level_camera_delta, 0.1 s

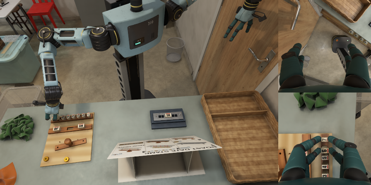R -535 789 451, -42 91 -4, -10 0 99, 15, tips 19 -16 131, 19 15 131, -19 18 132, -19 -17 132. L 505 515 778, 0 100 0, -84 0 -55, 112, tips 19 66 131, 19 -66 131, -19 -66 131, -19 66 131. Base. Camera 863, -4 80 60, 100 5 0

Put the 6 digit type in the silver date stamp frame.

R529451497500501500499t500500500i500500500m500495499r500505498 L500500500500500500500 B500500500
